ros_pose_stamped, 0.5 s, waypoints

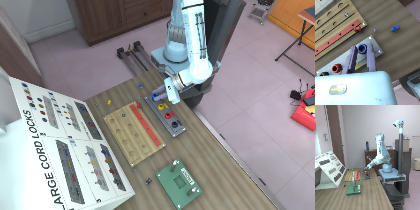R 409 293 51, 77 -34 -55, -41 -91 -1, 24. Base. Camera 682 671 695, -32 -43 -85, -83 55 4
pose: {position: {x: 0.4090, y: 0.2926, z: 0.0513}, orientation: {x: 0.860, y: -0.186, z: 0.466, w: 0.094}}
gripper: {position: 0.0243}
base: {forward: 0.0000, left: 0.0000, turn_left: 0.000}

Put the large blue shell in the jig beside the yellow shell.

pose: {position: {x: 0.4094, y: 0.2924, z: 0.0330}, orientation: {x: 0.860, y: -0.186, z: 0.466, w: 0.094}}
gripper: {position: 0.0147}
